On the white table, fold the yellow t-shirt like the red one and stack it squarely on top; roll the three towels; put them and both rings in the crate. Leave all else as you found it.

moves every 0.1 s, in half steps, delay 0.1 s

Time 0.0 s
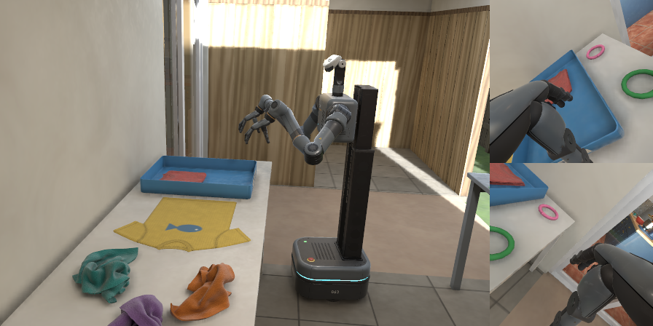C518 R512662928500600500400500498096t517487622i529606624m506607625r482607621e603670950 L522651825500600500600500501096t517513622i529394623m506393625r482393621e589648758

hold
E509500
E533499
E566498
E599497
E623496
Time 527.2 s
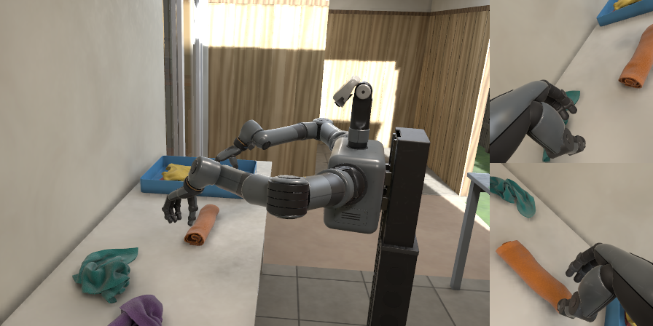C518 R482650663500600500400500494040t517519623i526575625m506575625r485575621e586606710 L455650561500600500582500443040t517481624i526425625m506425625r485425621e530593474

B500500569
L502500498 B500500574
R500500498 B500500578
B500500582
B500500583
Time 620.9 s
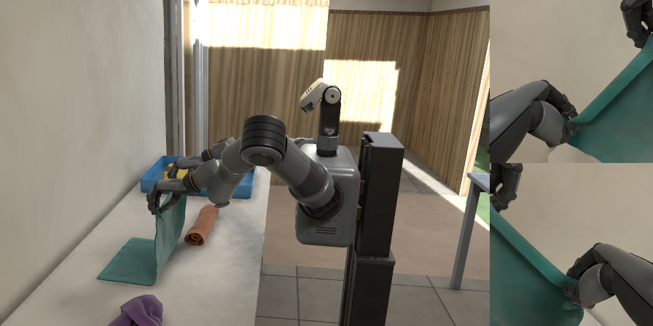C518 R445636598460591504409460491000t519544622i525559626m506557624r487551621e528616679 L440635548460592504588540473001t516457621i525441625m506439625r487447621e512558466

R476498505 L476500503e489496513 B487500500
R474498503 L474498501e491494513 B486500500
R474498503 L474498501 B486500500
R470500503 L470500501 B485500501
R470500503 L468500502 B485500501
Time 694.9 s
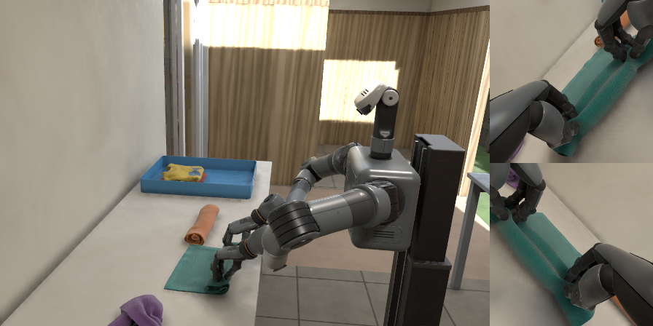C518 R497693591479598504403480489000t518542621i525559625m506559625r487552621e575641671 L490692550479598504588520457001t518458621i525440625m506441625r487447621e529603460

R510496499499500486500t499492502i500501500m500501500r499508500 L508496499499500486500t499509502i500499500m500499500
R506486499499500490500t499485502i501507500m500507500r499509500 L506488499499500490500t499516502i501493500m500493500r499492500
R504482498500500500500t499490502i500504500m500503500r500505500 L506482499500500502500t500510501i500496500m500497500r500496500
R496478500500500502500t500491501i501507500m500507500r499508500 L498478500500500502500t500509500i501493500m500493500r499492500
R488476501500500496500t500499500i500501500m500501500r500503500 L486478501500500496500t500501500i500498500m500498500r500497500
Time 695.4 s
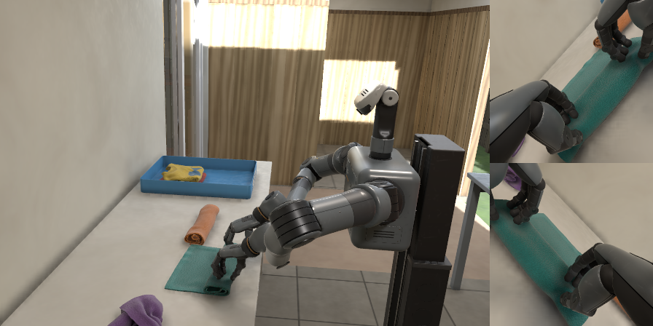C518 R499691590483598503402483489020t516528624i525564625m506564625r486563621e576640671 L492690550482598503588517457021t517472623i525435624m506435624r486436621e530602459

R482478502499500492500t500495499i501506500m500506500r499507500 L480478504497500492500t500505500i501494500m500494500r499493500
R480480502497500492500t500499500i500501500m500501500r500501500 L478478504497500492500t500502500i500498500m500497500r500497500e497468508
R480478504497500492500t500494500i501506500m500506500r499506500 L480478504499500492500t500507500i501493500m500492500r499492500e497470512
R482478504499500492500t500498500i500502500m500502500r500502500 L482480502499500492500t500502500i500498500m500498500r500498500
R480486502499500490500t500493500i501507500m500507500r499507500 L482488502499500490500t500507500i501494500m500494500r499494500
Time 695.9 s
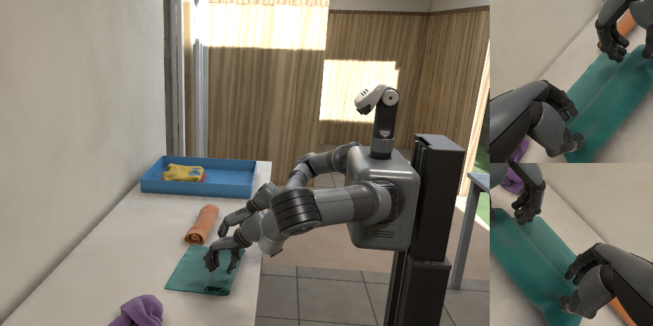C518 R494685591489599502401490489031t517523624i526570625m506570625r485571621e572636671 L487684551489599502589511457035t517478623i526428625m506427625r485427621e530595460

R478496502497500488500t500499500i500501500m500501500r500501500 L478496502499500488500t500502500i500498500m500498500r500498500
R476502505497500488500t500494500i501506500m500506500r499506500 L476502505497500488500t500507500i501493500m500493500r499493500
R478500504497500488500t500490500i501509500m500510500r499509500 L480502504497500488500t500510500i501490500m500491500r499490500
Rt500489500i501511500m500511500r499511500 L488498503499500492500
R498498500 Lm500495500
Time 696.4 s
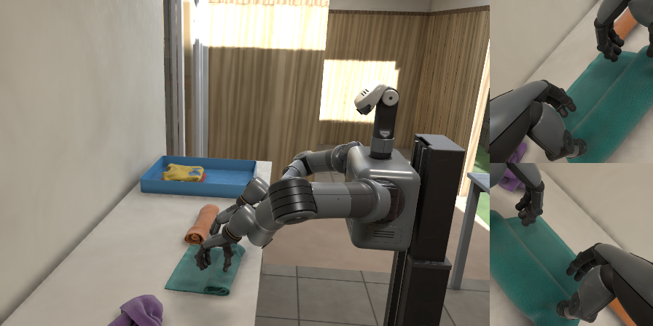C518 R489684592500600500401500489050t516514624i527580625m506580625r484580621e567634670 L482683551500600500590500456054t517488623i527418625m506418625r484417621e529591464

hold
hold
R500512500 L500512500r500501500
R500524500r500499500 L502524500i500501500
R502528500e500504498 L504528500
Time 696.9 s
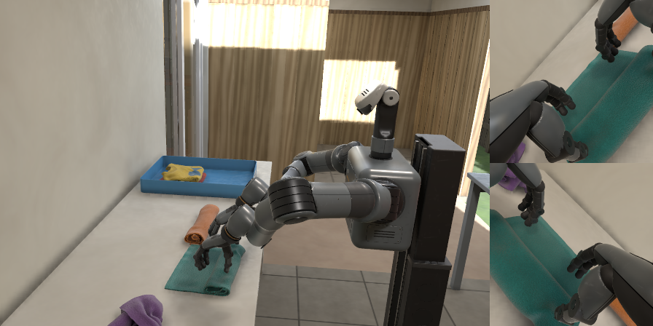C518 R489686592500600500401500489060t516509624i527585625m506585625r484585621e567634670 L482685551500600500590500456060t517491623i527415625m506415625r484415621e528591465

R502526500t500501500i500499500m500499500e500504498 L504526500t500499500m500501500
R502524500 L502524500500498502500
R502522500500498502500t501500500 L502522500t500498500
R500520500t500501500 L502520500500500502500t500499500
R502520500500500502500r500498500 L502520500i500501500r500501500e496512502
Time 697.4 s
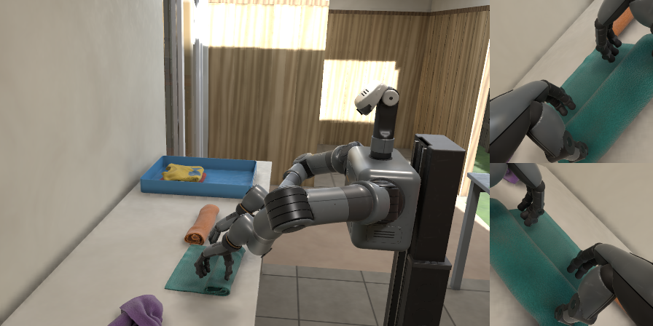C518 R490692592499600500401499489059t517509624i527584625m506584625r484584621e568636669 L483691551499600500590501457059t517491623i527416625m506416625r484415621e527596465

R502520500i500499500r500499500 L502520500500500504500e496512502
R502520500500500504500t500502500i500497500m500497500r500497500 L502520498t500498500i500503500m500503500r500503500
R504514500t501503500i500498500m500498500r500495500 L502512498500500502500t500494500m500502500r501506500
R504506500500500502500t501511499i500494500m500496499r501494500 L504504500500500502500t500497500m500502500r500502500
R504504500500500502500t501503500i500497500m500497500r500498500 L504502500t501494500i500503500m500502500r500505500
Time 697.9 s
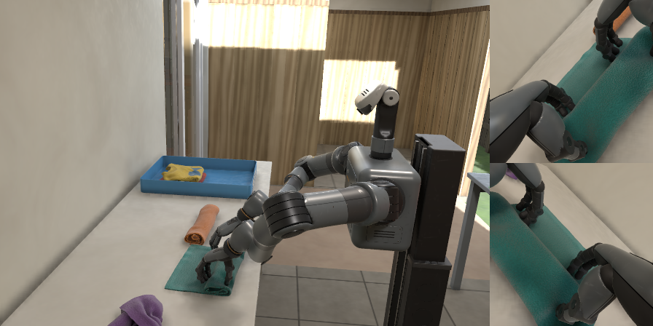C518 R490696592497600500401497488053t516512624i527582625m506582625r484580621e569639669 L483695551497600500590503457054t516488623i527418625m506418625r484420621e526600466

R504502500500500504500t501508500i500495500m500496500r500496500 L504502500500500504500t502482498i499510499m500506499r500504500
R504502500t502519497i499489498m500493499r500495500 L504502500t503470494i499517497m500510498r500505500
R506502499500500504500t503530493i499482497m500490498 L504500500502500504500t503467490i498520496m500512497r500505500
R504502500t503528492i499484497m500489498r501494500 L504500500t502478493m500511498r501507500
R504502500502500504500t501514496m500492499r501493500 L504500500500500504500t501491498i499508499m500507500r501508500
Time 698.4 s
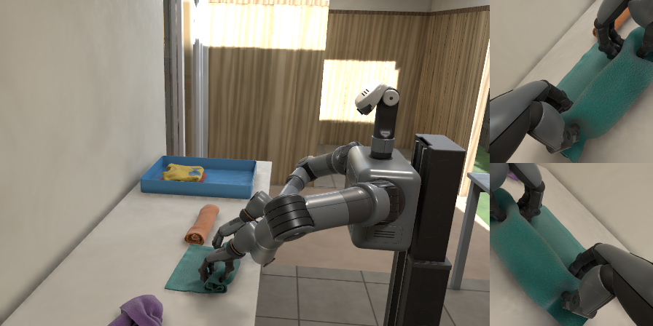C518 R491696592494600501401494488017t518535620i525567623m506572623r485574621e570639669 L484695551494600501590506457012t518461618i525435622m506429622r485426621e527601464

R506502499502500504500t500502501i500495500m500494500r501492500 L506500499500500504500t500499501i500504500m500503501r500504500
R506502499500500504500t500498501i500497500m500497500 L506500499500500504500t499509503i500499501m500500501r500500499
R506504501500502504500t500495502i500499500m500499500r500498500 L506500497500500504500t498516504i500495501m500498501r500497500
R506504499500502504500t499491503i500502501m500500501r500501500 L504500498501500506500t499513503i500497501m500500501r500500499
R508502499501500506500t499488503i500504501m500501501r500503500 L506502499501500506500t499510502r500501500
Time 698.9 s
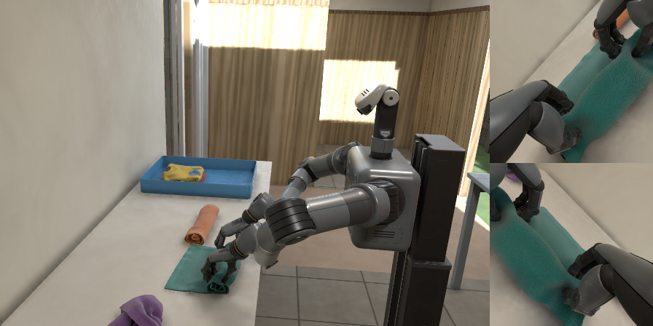C518 R492696591490599502401490489013t518536621i525565624m506567624r486566621e572640669 L486695551490600502590510457024t517471622i526431624m506430624r485430621e527602463

R508502499t499492503i500501501m500499501r500501500 L506502499501500506500t500502501i500501501m500502500r500503500
R508504499503500506500t500498501m500499500r500495500 L506500499501500506500t500496500i500501500r500505500
R506504499503500506500t500504499i500496499 L506500499501500506500t501487498i500506499m500503499
R504504500500500504500t500505499m500498499 Lt502480494i499510497m500506498r500504500
Rt500502500m500499500r500498500 Lt502484495
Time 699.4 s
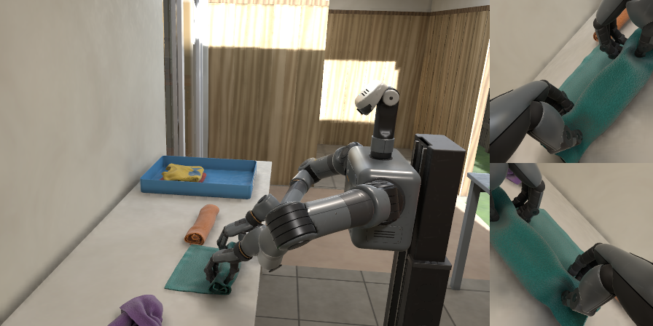C518 R494696591485599503402485489017t517533622i525565624m506567624r486563621e573642670 L487695551485599502589515457018t517468623i525434624m506433624r486435621e528605462

Rt500499501i500499500 Lt501493498i500504499m500503499r500503500
Rt501501500m500499500 Lt501494498i500504499
Rt502512496i499492498m500496498r500499500 Lt502483493i499510497m500506498
Rt503524490i499485495m500492497 Lt503475489i499515495m500508498
Rt504528487i499483494m500491497r500499500 Lt503475489i499515495m500508498r500501500
Rr500498500 Lt504475489i499515495m500508498r500502500
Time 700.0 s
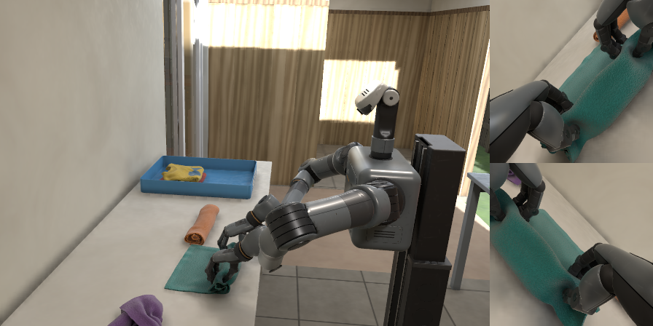C518 R494696591484599503402485489009t517538621i525562624m506565624r486562621e574642670 L487695551485599502589515457009t517462621i525437623m506436623r486438621e528605462

Ri499484494m500492497 Lt504475488i499516495m500509497
Rt504524489i499483494m500491497 Lt504475488m500510497r500502500
Rt504525489r500498499 Li499517494r500502500
R500500502t504525488 L500500500t504474487m500510496r500502500
R504494502t504525488i499482494m500490497r500497499 L504492500t504473487i499518494m500510496r500502500
R508486499500500498500 L508484497500500498500
R510482499t504525487i498481493m500489496r500497500 L508480497m500511496
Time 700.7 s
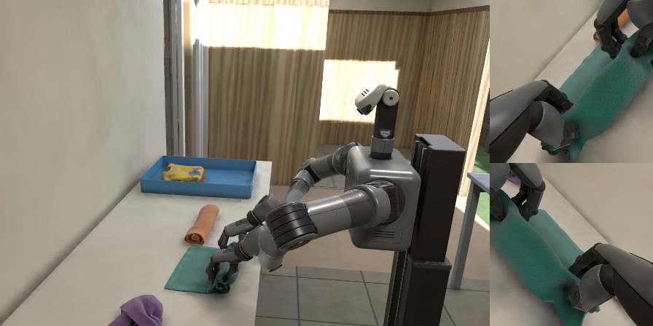C518 R494696591484599502402485489006t517540621i525563624m506564624r486560621e574642670 L487695551485599502589515457007t517461621i525438624m506437624r486441621e528604462

R510480499500500496500t504526487 L510480499500500496500r500502500
R512482499499500492500 L512482499499500492500t504472486i499518493
R514486499499500488500i498481493 L514486499499500488500m500511496
R514488499499500486500t504527487r500498499 L516488498499500486500e502468500
R514488497499500488500 L516488496497500486500
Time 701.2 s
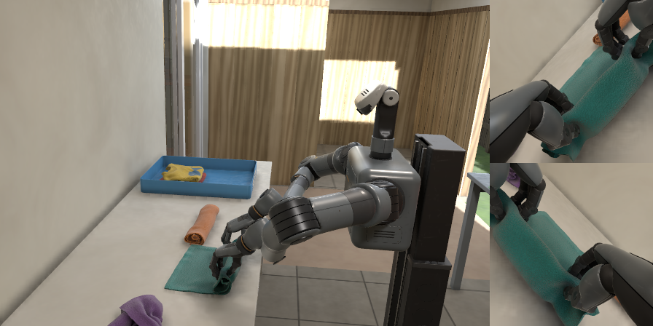C518 R498691591490600502401491489006t517540621i525562624m506563624r486559621e574639671 L491690550490600502590510457007t517461622i525438624m506438624r487443621e530600460

R510492499499500492500m500489496
R506496499r500498500 L504498500
Rt504528486i498481492 Li499518493r500501500
L500500500
hold
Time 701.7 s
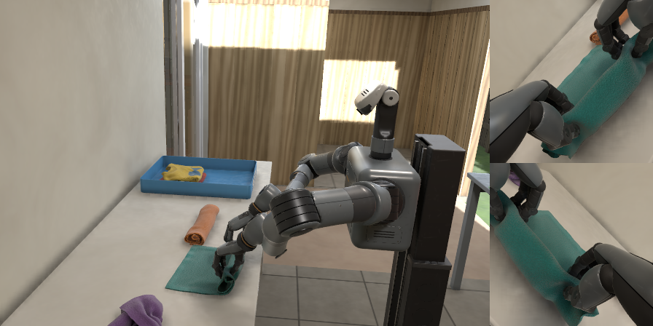C518 R500690590496600501401496489006t517540622i525561624m506562625r486558622e573637672 L493689550496600500590504457007t517462622i525439624m506438624r487443621e530596461

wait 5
R506500499497500486500 L506498497499500486500
R510498499495500472500e482478500 L512498497495500472500
R512496499495500468500e478476498 L512496499494500466500
R512498499495500468500e480480498 L512498499495500468500t504470486
R506500499495500470500r500498499 L506500499495500470500
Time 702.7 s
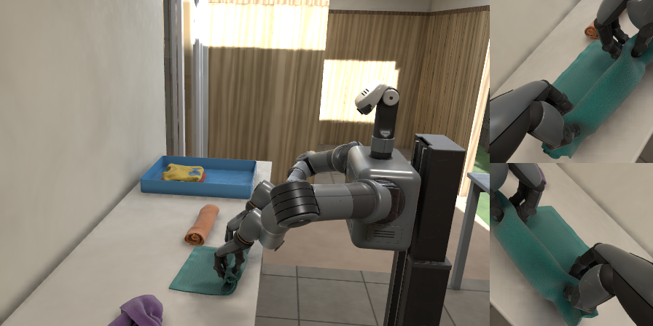C518 R502689590512599498401512489006t517539622i525561624m506562624r487557622e570634671 L495688549512599498590488457007t517462622i525440624m506439624r487444621e529591463

R498500500495500474500 L498502500495500474500m500510496
R496502500495500474500 L494502501495500474500t505469485i499518493r500501500
R496504500495500474500 L494504501495500474500
R494504501495500476500 L494504501495500476500
R494504501495500476500 L496504498495500474500
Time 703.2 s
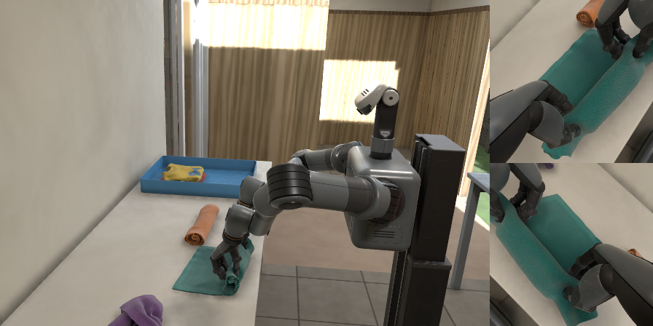C518 R503690590536593494407536488006t517539622i525560624m506561624r487557621e564632669 L496689549536593494583465458006t517463623i525440624m506439624r487444621e527584471

R490506501495500472500 L490508499495500472500
R484512502495500468500 L484512502495500468500m500510497
R480514504495500468500t505530485 L482514502494500466500t505468484e478532537
R480514504495500472500r500499500 L484514504495500470500
R480506504499500492500t503522491i499487496m500493498r500501500 L484508504499500492500t503476490i499512496m500506498r500499500
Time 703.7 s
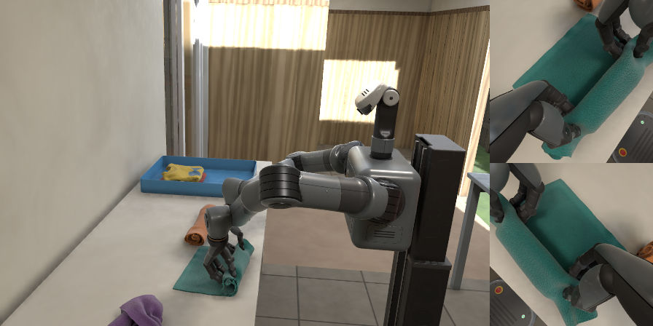C518 R501692590560580490420558486006t517538622i525560624m506561624r487556621e557633663 L494691549560580490571442460006t517463623i525441623m506441623r487444621e522589479

R482500502501500512500t501506498i500496499m500498499r500504500 L482502502501500512500t501492497i500504499m500501500r500496500
R488498501504500518500t500492501i500505501m500504501r499509500 L486496501502500518500t500506500i500494501m500495501r499492500
R494500503504500516500t500494501i500502501m500501500r500505500 L492498501501500514500t500504500i500497501m500498501r500495500
R492502501501500512500t500488501i501507501m500506500r499508500 L494502503503500512500t501509500i501493501m500493501r499492500
R492502501501500510500t500493500i500503500m500502500r500502500 L492502503503500510500t501505500i500497500m500497500r500497500
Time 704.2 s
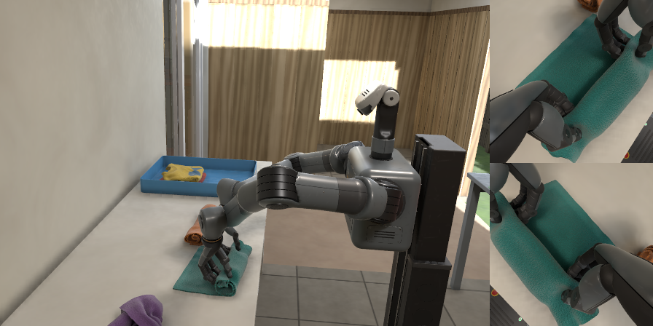C518 R497693591556582491417555486015t517532623i525563625m506564625r486563621e556633662 L490692550556582490573445460015t516469624i525437625m506437625r486438621e521589480

R492502503501500508500t500492500i501506500m500506500r499506500 L492502501501500508500t500510500i501493500m500493500r499493500
R494500501501500510500t500499500i500501500m500501500r500501500 L492500501501500510500t500502500i500499500m500499500r500498500
R494500501504500516500t500498500i500504500m500504500r500505500 L494500501502500516500t500503500i500497500m500496500r500495500
R496498500505500524500i500502500m500502500r500502500e513494513 L496498498505500524500m500498500
R496496500505500526500t500498500i500503500m500503500r500503500 L498496498505500528500i500497500m500497500r500497500
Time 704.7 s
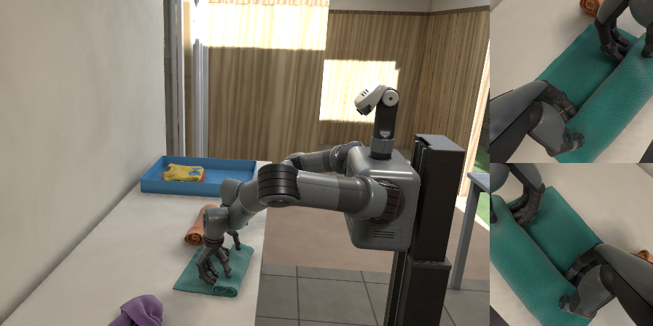C518 R494694591547588492412546487028t516524624i525568625m506569625r485568621e558633664 L487693551547588492578454459029t517477624i525431625m506431625r485431621e522587480

R498498502505500526500 L498496500505500526500t500501500
R498500500505500526500t500497500i500502500m500502500r500503500 L498498502505500524500t500502500i500498500m500498500r500498500e506500483
R496498500505500524500r500502500 L498500502504500522500
L498500500503500514500
R500500500500500504500
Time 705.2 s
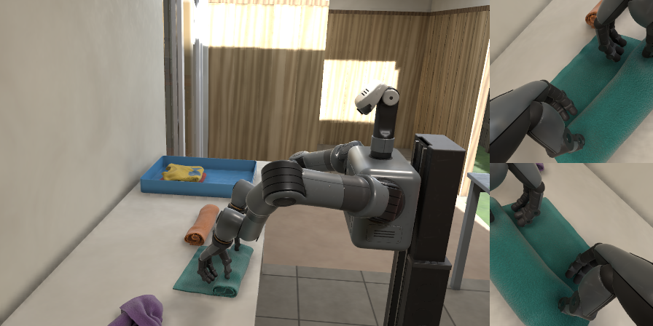C518 R492693592525597496404524488034t516521624i526572625m506572625r485573621e562633667 L486692551526596495587475457035t517479624i526428625m506427625r485427621e524586475

L498500500500500502500
hold
hold
R502488500501500508500t500501500r500499500 L502488500501500508500t500499500m500501500r500501500
R506474499504502518500t501502500i500498500m500499500r500497500 L504474500504502518500i500501500r500503500
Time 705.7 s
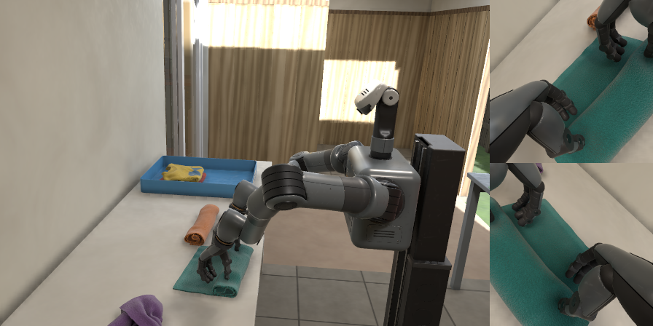C518 R492693592523597496403523488035t516521624i526572625m506572625r485573621e563634667 L485692551523597496588477457035t517479624i526428625m506427625r485427621e524587474

R508468497504502522500i500499500r500499500 L506468499504502522500r500501500
R508470497504502522500t500501500i500498500r500498500 L506470499504502520500r500502500
R506472499504502522500t500501500m500499500r500499500 L504470500504502520500t500496499i500503499m500502499r500506500
R508474501504502520500t500497500i500503500m500502500r500503500 L506474499504502520500t500503500i500497500m500498500r500497500
R522486498504500518500t500496500i500505500m500504500r500505500 L520486496504500518500t500504500i500496500m500496500r499494500e514510476
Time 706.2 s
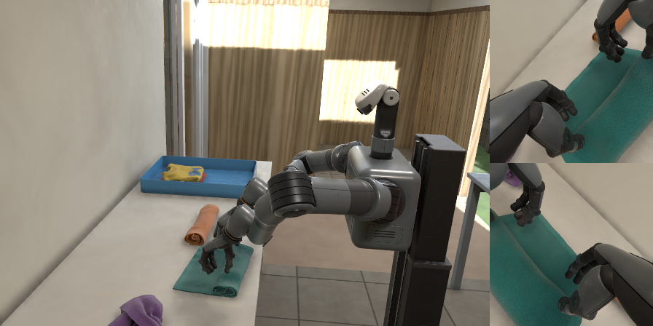C518 R493686591505600499401505491032t517522624i526570625m506571625r485570621e567633670 L485685551505600499589495455032t517478623i526429625m506428625r485431621e528588466

R536498494504500516500t500498500i500502500m500502500r500503500 L534498494502500518500t500504500i500496500m500497500r499494500
R542504494504500516500t500494500i501506500m500506500r499506500 L542504494502500516500t500507500i501493500m500493500r499492500
R541504492504500516500t500498500i500502500m500502500r500502500 L542504494503500514500t500503500i500498500m500498500r500498500
R539504492503500514500t500493500i501507500m500507500r499506500 L542504494503500514500t500507500i501494500m500493500r499493500
R538506494503500514500t500499500i500501500m500501500r500501500e523508508 L538506494502500516500t500502500i500498500m500498500r500498500
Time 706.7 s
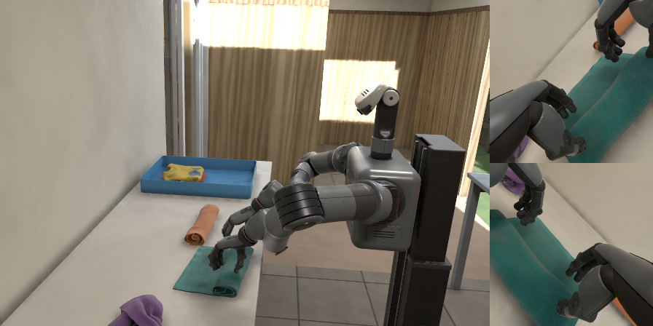C518 R501684590489599502401489491044t517517624i526577625m506577625r485577621e574636672 L493683550490599502589510455045t517484623i526422625m506422625r485422621e532593459

R526518497504500518500t500494500i501506500m500506500r499506500 L526518495502500520500t500507500i501493500m500493500r499493500
R512532499504500522500t500498500i500501500m500501500r500502500 L512530499504500522500t500502500i500498500m500499500r500499500
R504538500505498524500t500493500i501506500m500506500r499507500 L506536499504502522500t500507500i501494500m500494500r499494499e492546505
R504536500504498522500t500498500i500502500m500502500r500502500 L504536500504502522500t500502500i500499500m500498500r500498499e491542507
R504530500503500514500t500495500i500505500m500505500r500504500 L504530500503500514500t500503500i500497500m500496500r500496500e493534509
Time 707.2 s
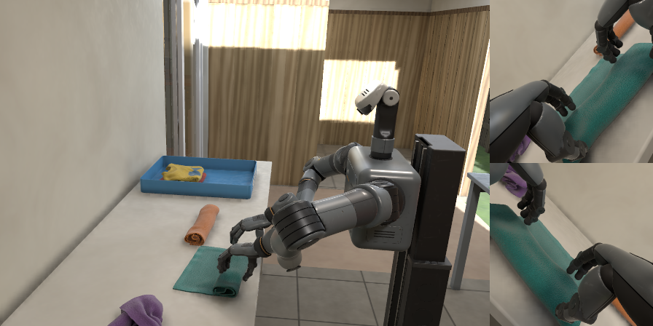C518 R506690589471596506405472490054t517511624i527582625m506582625r484583621e580642672 L498688549471596505585528456057t517490623i527417625m506417625r484417621e531603457

R502524500t500498500i500502500m500502500 L502526500i500499500m500499500r500499500
R500522500r500501500 L500522500
R500522500498500498500 L500520500
R500512500 L500512500500500498500
hold
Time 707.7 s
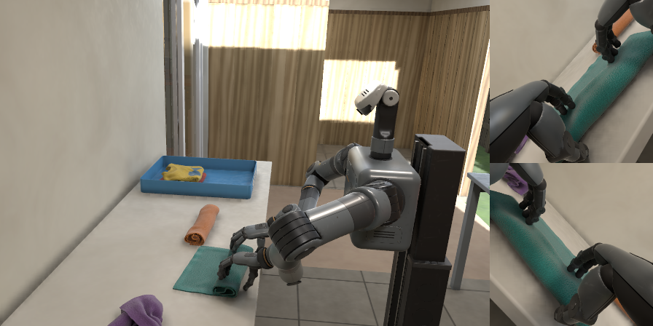C518 R506696589465594506406466490062t516508624i527586625m506586625r484586621e582645671 L499695549466594507583534456062t517493623i527414625m506414625r484414621e530609459

Rt502499500
Rt502498500
Rt502502500m500497500r500497500 Lt501497500i500503500m500503500r500503500
R496508500502500504500i500497499m500496499r500496500 L498504500500500504500t501496500i500502500m500501500r501506500
R494508501503500506500t501505500m500495499r500495500 L496506500501500506500t501487500i500506500m500503500
R494510503501500508500i500496500m500495500r500495500 L494506501501500508500t502477497i499512499m500507499r500505500
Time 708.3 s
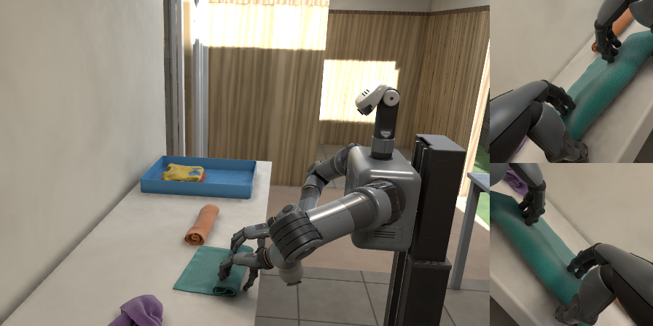C518 R507696589465594507406466489059t516509623i527585625m506584625r484584621e582646671 L499695549465594507583534456058t517490623i527416625m506415625r484416621e530610459

R492510503501500510500t501505500i499495500m500496500r500495500 L494504501501500510500t502475496i499515499m500509499r500504500
R494510503503500512500t501505500m500496500r500495500 L496502500503500510500t503469490i498520496m500513497r501506500
R494510503503500512500i500495500m500495500r500495500 L496502500503500510500t502476492i499518496m500513498r501509500
R494510505501502514500t501504500i500495500r500495500 L494504501501500512500t501486495m500511498r501509500
R494510503502502516500t501506501i499493500m500494500r500495500 L496504500501500514500t500493498i499510498m500507500r501508500e495512509
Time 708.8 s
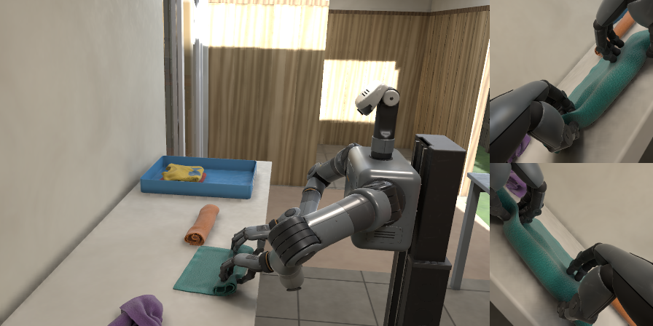C518 R506696589458590508410459488045t516517623i526578625m506577624r485576621e583647670 L498696549457590508580542457009t519457617i525434623m506429622r485426621e530613459

R494512503504500518500t501503501r500495500 L496504500504500516500t500493498m500506500r501507500
R494512503504500520500t501504501i499493500m500494500r500495500 L496504500504500518500t501491497i499512497m500506499
R496512502504500522500r500495500e503508494 L498506500504500522500t501487495i499514496m500508498r500504500
R496512502505500524500t500502500i500495500m500496500r500495500 L498504500505500524500t501490496i499513496m500507498r500503500
R494510505504500516500t500501501i500495500m500495500 L498504500502500516500t500492498i499512497r500503500
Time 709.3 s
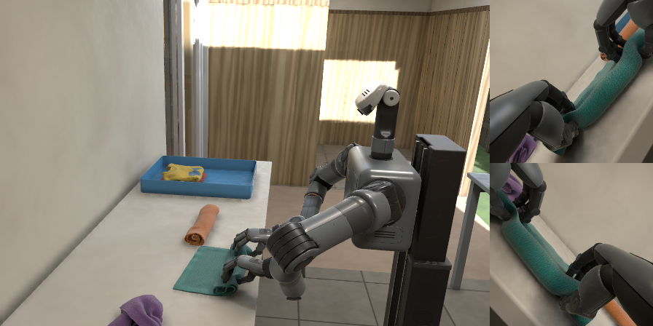C518 R505696589443582511418445488027t517526623i526570625m506570624r486568621e585650669 L497696549443582511572556459006t519457618i525435624m506434623r486436621e529618462

R496510504t500501501 Lt500495499i499511497m500505499
Rt501503500i500496499m500498500r500496500 Lt500497500i499510498r500502500
Rt502516495i499488497m500494498r500495500 Lt500494499i499511497m500506499r500502500
R496506502t503528488i498481493m500490496r500495500 Lt502483493i499517494m500509497
Rt503529487i498481493m500489496 Lt502480490i498519493m500510496r500502500
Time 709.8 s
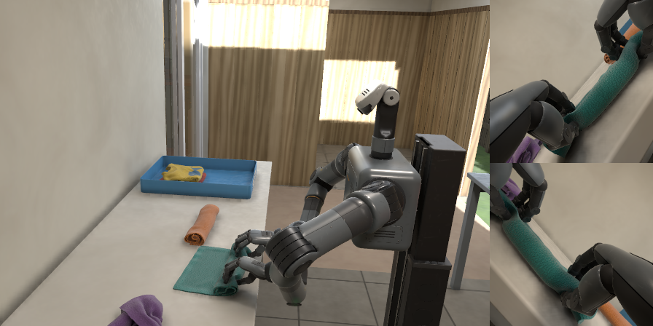C518 R504697589438577512422439487016t517533622i525564624m506567625r486563621e585651668 L497696549438577512568561459006t519458620i525435625m506435624r486439621e529621463

Ri499482493r500497499 Lt502480490i498520493m500511496
R498502502500500498500t503522490m500491497 L498500498500500498500t502480490
R498500502499500488500t503523489i498481493m500490497r500497500 L498498498499500488500r500501500
R498498502496500478500 L498496500496500478500t502479490i498521492m500511496r500502500
R500496502495500472500t503524489m500490497r500497500 L498496500495500474500
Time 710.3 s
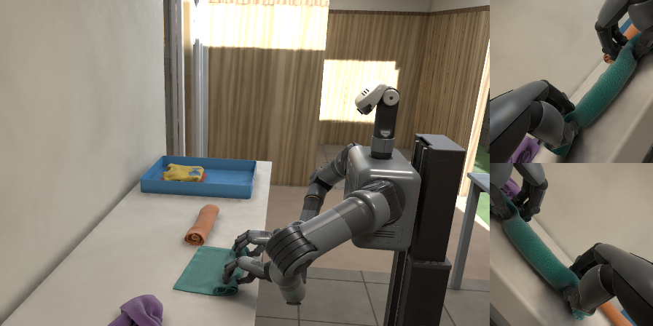C518 R504697589440579511420441487007t518539621i525562624m506564624r486560621e585651669 L496696549441580511570558459005t519457620i525436625m506436625r486441621e529620462

R500496502495502472500i498480493m500490497r500497499 L498494500495500474500e501464490
R500496502495502472500m500490496r500497499 L500494500495500474500t502478489i498522492m500511495r500501500
R500496502495500472500t503526488i498480492m500489496r500497499 L500494500495500472500
R500490502495500470500i498480492r500497500e481474510 L500488500495500470500t503477488e502456496
R500484502494500466500t503527487e475470509 L500484498493500469500m500511496r500501500
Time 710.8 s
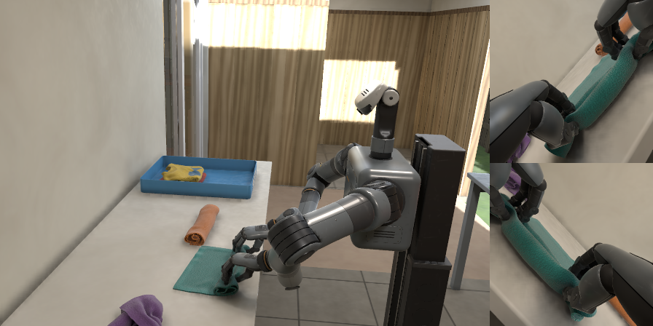C518 R504696589461592507408461489007t518538621i525561625m506562624r486558621e583647670 L497695549462592508582538457005t518458620i525436625m506437625r487443621e530611459

R500482502492500467500t503525489i498481493m500490497r500497500e475468507 L500482500493500469500t503476488
R498480500493500469500t501518493i499485495m500493498 L498480500495500468500m500511496
R494482501495500472500t501517493i499486495 L494482501495500472500
R488484501495500474500t502522491i499484494m500492497r500498500 L488484501495500474500i498521492r500501500
R484486502495500476500t502525489i499482493m500491497 L484486502495498476500t503474487
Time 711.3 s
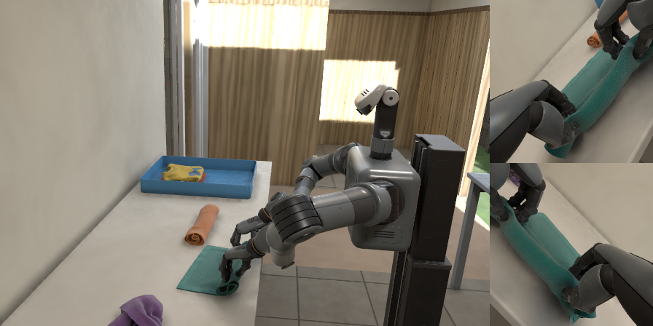C518 R505692590488599502401489490007t518537622i525560625m506561624r487555621e576639672 L497691549489599502589511455005t518459621i525437625m506438625r487444621e530598459

R484486504496500478500t503528487i498480492m500490496 L484486502496498478500m500511496
R492490501497500486500t503530485i498480491m500490496 L490492501
Rm500490496 L496496500500500496500i498521492r500501500
R502500500t503527488i498482493m500491497 Lm500511495
Rt502521492i499486495m500493498 Lt503473486
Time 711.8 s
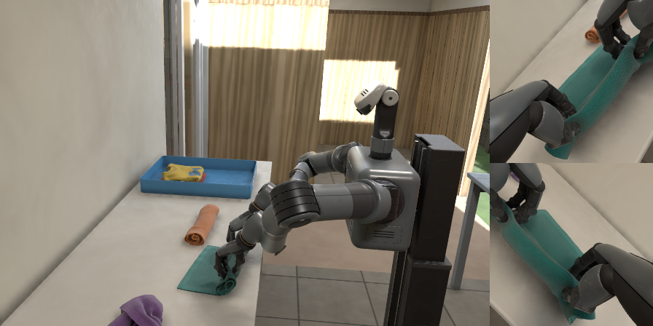C518 R502690590503600499401503490006t518537622i525559624m506560624r487554622e572635672 L495688550503600500589497455005t518459622i525438625m506439625r487444621e530592462

Rt501514496i499490497m500495499 Lt503472486
R498500500500500498500r500498499 L500500500498500498500
R492494501499500490500i499488496m500494498 L494496501497500490500
R486488503498500482500 L486492501496500482500i498521491r500501500e494460523
R478492504495500476500t501517494i499487496m500493498 L478492502495500476500m500511495
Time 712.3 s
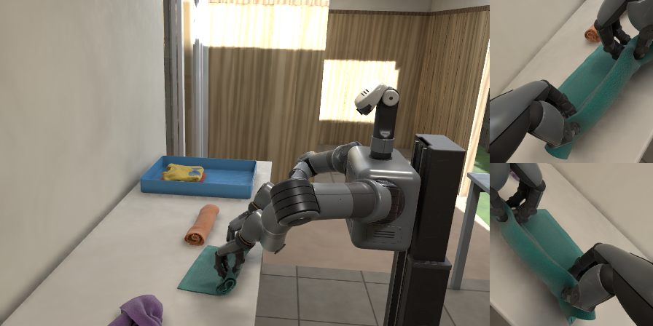C518 R502689590506600499401506490008t518536623i525560625m506560625r487554621e571635672 L495688549506600499589494456004t518459622i525438625m506439625r487445621e529590463

R472498505495500474500 L472496503495500474500
R468500505495500474500t501521492i499485495m500493498 L468500505495500474500
R470500505493500475500t502525490i499484494m500492497r500498500 L468500503495500474500
R470498505493500475500t503528487i499482492m500491496 L470500503495500474500
R470498505495500474500t503531486i498480492m500490496 L470500503493500475500
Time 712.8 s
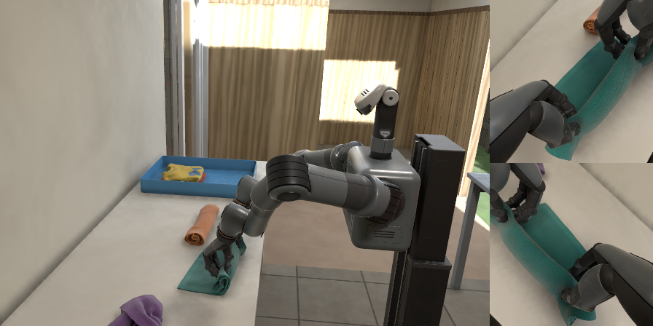C518 R496688591529596495405528489007t518535624i525558625m506559625r487553621e563632668 L488687550529596495585472456004t518460622i525439625m506439624r487446621e526580475

R474504505495500474500t504534483i498479490m500489495 L474504505493500475500
R476508505495500474500 L478508502495500474500
R478510504495500476500t504535483 L482512502495500474500
R478510504495500476500i498479491 L482512502495500474500
R480510504495500476500 L480510502495500476500
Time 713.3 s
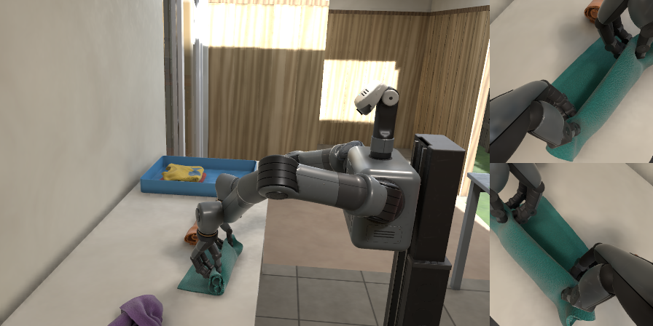C518 R490689592549587491413548488006t518535624i524557625m506558624r487552621e554631661 L482688551548587491577453458004t518460622i525439624m506440624r487446621e521585484

R478508504496500480500t504534483 L480510502496500478500i498520492m500510496
R480506504499500494500t502527488i499485493m500492497r500501500 L480508504499500494500t502478491i499515495m500508497r500499500
R480504502503500510500t500512496i500494497m500498499r500505500e496494500 L482506502501500510500t500495498i500506498m500502499r500495500e497492508
R488502501504500516500t499497500i500504500m500504501r499507499 L486502501502500516500t499507501i500498500m500497500r499492500e504482502
R494500503501500514500t499499500i500501500m500501501r499507500 L492500501501500514500i500499500m500499500r499494500
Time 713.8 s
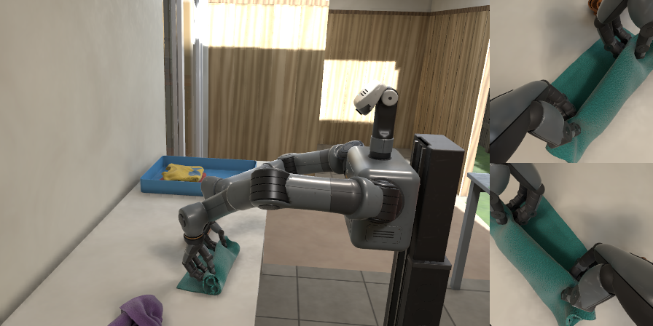C518 R484692593559580489419558487007t518535624i525558625m506558624r487553621e549631656 L477691552559580489571442459006t518461623i525439625m506440625r487444621e518592489

R492502503501500512500t499493500i501506500m500506500r499509500 L494502501501500512500t499511501i500495500m500495500r499493500
R490504501503500510500t499498499i500502499m500502499r500504500 L490502501503500510500t499507500i500497500m500497500r500497500
R492504501501500506500t499493499i501507499m500507499r499507500 L490502501503500508500t500509500i501494500m500494500r499494500
R494502501501500508500t500497500i500502500m500502500r500502500 L492502501501500508500t500502500i500498500m500498500r500497500
R494500501503500514500t500493500i500504500m500504500r499506500 L494500501501500514500t500502500i500497500m500497500r500496500
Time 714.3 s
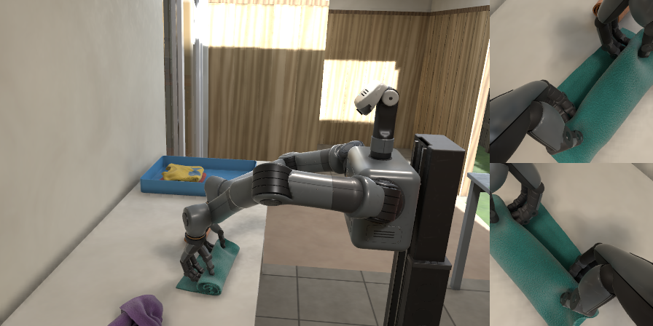C518 R482692593551586491414550488020t517529623i525565624m506565624r486564621e550631657 L474691553551586491576450458023t516474624i525434625m506434625r486435621e519590488

R496498500504500522500t500497500i500502500m500503500 L498498500504500522500t500501500i500498500m500497500r500497500
R498498502505500526500t500498500i500503500r500504500 L498498500505500526500i500497500r500497500
R500498500505500526500t500499500m500502500r500503500 L498498500505500524500t500502500m500498500r500498500
R498498500505500524500i500502500m500502500 L498498500504500522500t500502500i500498500m500498500r500498500e507482491
R498500500504500520500 L498500500504500520500e506498477
